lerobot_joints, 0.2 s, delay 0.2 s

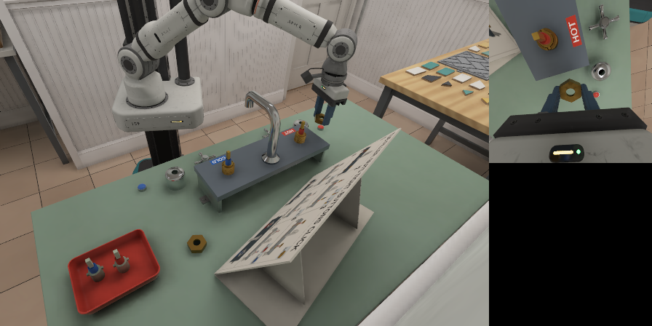R joints -59 47 59 0 73 -44, 415 587 941, 0 0 -100, -98 -22 0, 40. Torso joints 421. Camera 1096 201 1414, -72 15 -68, 16 99 5
{"j1.pos": -58.9, "j2.pos": 47.3, "j3.pos": 59.4, "j4.pos": -0.2, "j5.pos": 73.1, "j6.pos": -43.8, "grip.pos": 36, "t1.pos": 421.0}

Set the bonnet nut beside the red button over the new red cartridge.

{"j1.pos": -56.6, "j2.pos": 43.7, "j3.pos": 61.5, "j4.pos": -0.3, "j5.pos": 74.7, "j6.pos": -84.0, "grip.pos": 33, "t1.pos": 421.0}
